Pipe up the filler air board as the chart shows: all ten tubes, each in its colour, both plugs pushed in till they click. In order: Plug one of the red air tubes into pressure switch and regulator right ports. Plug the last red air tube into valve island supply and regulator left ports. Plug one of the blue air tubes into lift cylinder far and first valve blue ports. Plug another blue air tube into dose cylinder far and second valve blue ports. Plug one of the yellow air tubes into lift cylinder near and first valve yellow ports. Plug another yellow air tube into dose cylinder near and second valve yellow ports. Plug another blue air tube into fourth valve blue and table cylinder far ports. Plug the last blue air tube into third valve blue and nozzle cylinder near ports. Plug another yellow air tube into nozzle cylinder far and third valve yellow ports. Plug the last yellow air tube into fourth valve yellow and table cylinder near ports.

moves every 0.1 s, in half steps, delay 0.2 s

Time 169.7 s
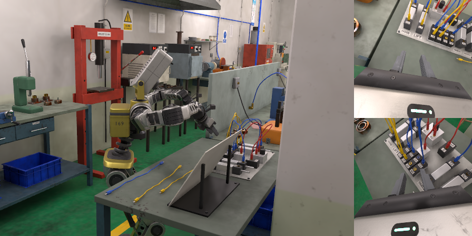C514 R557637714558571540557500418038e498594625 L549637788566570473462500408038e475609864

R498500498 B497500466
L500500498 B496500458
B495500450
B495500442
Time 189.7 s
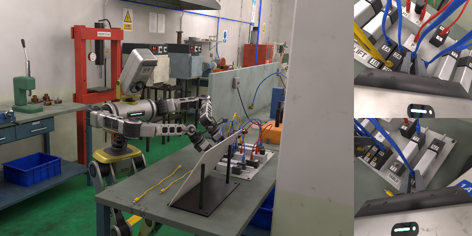C514 R556661686568571519528499404013e452617648 L584661725570571492488501401013e547608800

R502508500 L500508498
R502514500 L500512498
R502520500 L502518498e501496494
R504524501 L502522498
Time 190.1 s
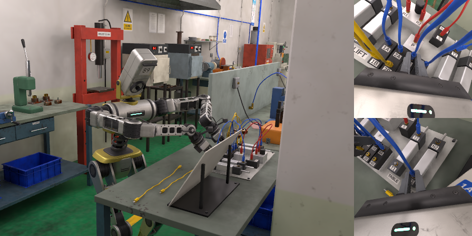C514 R556661686569570519528499404013e452617648 L583661725571570492488501401013e547608799

R504528501 L502526498
R504530501 L502530498
R504528501 L502526498
R504524501 L502524498
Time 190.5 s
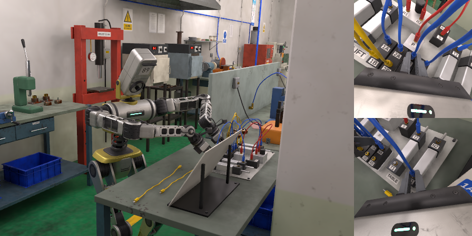C514 R556663686570569519528499404013e452618648 L583663725572569492488500401013e548608799

hold
hold
R502514500 L502512498
R502504500499500504510 L502502498501500506510
R502500500499500504507 L502500498501500504507
